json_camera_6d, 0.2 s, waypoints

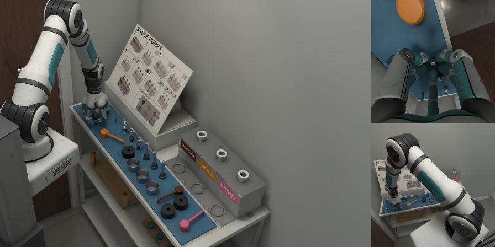R -390 -22 1996, -9 77 64, -76 -46 45, 26, tips 0 -22 146, 21 -7 146, 12 17 146, -12 17 146, -21 -7 146. Base. Camera 1330, 9 -76 -64
{"arm": {"position": [-0.390, -0.022, 1.996], "rotation": [-0.639, 0.448, -0.626, -0.764, -0.462, 0.450], "gripper": 0.026, "thumb": [0.000, -0.022, 0.146], "index": [0.021, -0.007, 0.146], "middle": [0.012, 0.017, 0.146], "ring": [-0.012, 0.017, 0.146], "little": [-0.021, -0.007, 0.146]}, "base": [0.000, 0.000, 0.000]}

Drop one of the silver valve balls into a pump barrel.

{"arm": {"position": [-0.390, -0.013, 2.004], "rotation": [-0.640, 0.451, -0.622, -0.764, -0.463, 0.450], "gripper": 0.019, "thumb": [0.000, -0.016, 0.147], "index": [0.016, -0.005, 0.147], "middle": [0.010, 0.014, 0.146], "ring": [-0.009, 0.012, 0.147], "little": [-0.016, -0.005, 0.147]}, "base": [0.000, 0.000, 0.000]}
